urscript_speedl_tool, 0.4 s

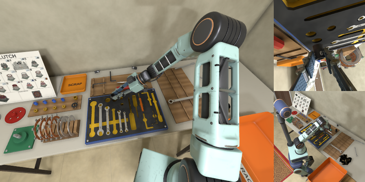R -130 604 430, -80 58 -15, 18 0 -98, 26. Base. Camera 679, 0 80 61, 100 0 0

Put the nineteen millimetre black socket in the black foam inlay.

speedl(in_tool([0.041, 0.001, 0.021, 0.00, 0.00, 0.00]), a=5)
rq_move(222)
set_base([0.000, 0.000, 0.000])
